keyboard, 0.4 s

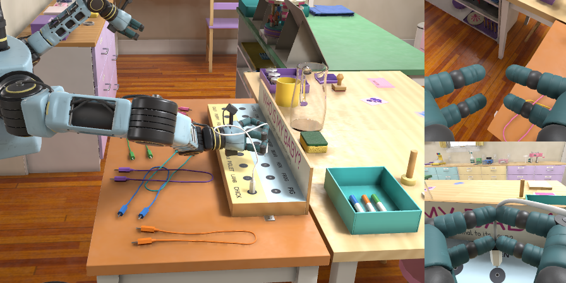R 167 561 1269, 96 0 27, 27 3 -96, 0, tips 19 -5 109, 19 7 109, -19 8 108, -19 -8 109. L -257 459 1891, 59 64 49, 64 0 -77, 18, tips 19 17 109, 19 -17 109, -19 -17 109, -19 17 109. Base. Camera 696, 1 42 91, 100 -2 0

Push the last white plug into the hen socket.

R> f1 thumb 0 -3 3 index 0 4 4 middle 0 6 4 ring 0 -4 4
